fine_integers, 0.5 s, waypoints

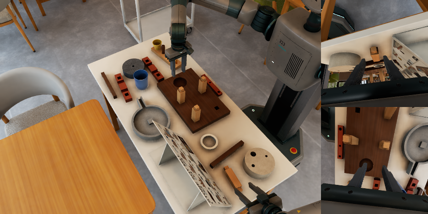R 531 -319 177, 1 3 -100, 100 -2 1, 50. L 612 326 65, -12 -77 -62, 99 -16 1, 59. Base. Camera 1101 530 1258, -28 -52 -81, -86 51 -4
53059,-31880,17653,-22243,-21890,-438,5026,61197,32607,6511,18443,15532,-8740,5927,0,0,0

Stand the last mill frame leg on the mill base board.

52765,-32048,17754,-22405,-22082,-10,5026,60565,26685,2021,18063,15768,-8837,5927,0,-1,2
